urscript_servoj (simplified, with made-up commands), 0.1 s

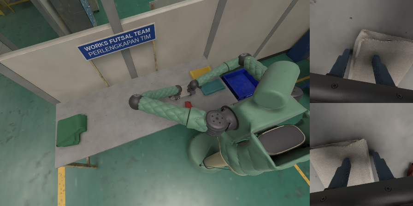R joints 70 21 -105 109 55 -77 8, 599 78 828, 15 0 -99, -99 4 -15, 46. L joints 84 52 -123 119 55 -58 -12, 607 249 828, 15 -1 -99, 99 -4 15, 46. Torso joints 809. Base. Camera -75 601 2160, 46 -7 -88, -33 -94 -9
right: servoj([1.2282, 0.3700, -1.8363, 1.9034, 0.9616, -1.3419, 0.1424])
right: rq_move(149)
left: servoj([1.4721, 0.9057, -2.1512, 2.0852, 0.9657, -1.0083, -0.2041])
left: rq_move(148)
set_torso([0.809])
set_base([0.000, 0.000, 0.0000])

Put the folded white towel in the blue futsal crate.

right: servoj([1.2132, 0.3648, -1.8424, 1.8843, 0.9465, -1.3307, 0.1385])
left: servoj([1.4501, 0.9025, -2.1523, 2.0748, 0.9309, -0.9915, -0.1975])
